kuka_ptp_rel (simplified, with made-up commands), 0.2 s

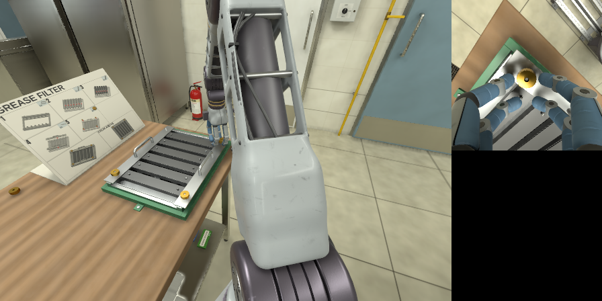R joints 37 37 97 1 45 168, 756 -349 58, 0 1 -100, -90 44 0, 32, tips 18 -24 146, 18 24 147, -18 15 144, -18 -15 144. Torso joints 392. Base. Camera 277 126 535, 53 -58 -62, -74 -67 0

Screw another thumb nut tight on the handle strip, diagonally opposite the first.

PTP_REL {A1 0.15, A2 -0.17, A3 0.32, A4 -0.03, A5 -0.09, A6 -7.30}
GRIP(30.1)
SET_thumb({thumb_x 0.5, thumb_y 0.9, thumb_z 0.4})
SET_index({index_x 0.0, index_y -2.5, index_z 0.3})
SET_middle({middle_x 0.0, middle_y 1.3, middle_z 1.0})
SET_ring({ring_x 0.0, ring_y -1.6, ring_z 0.9})
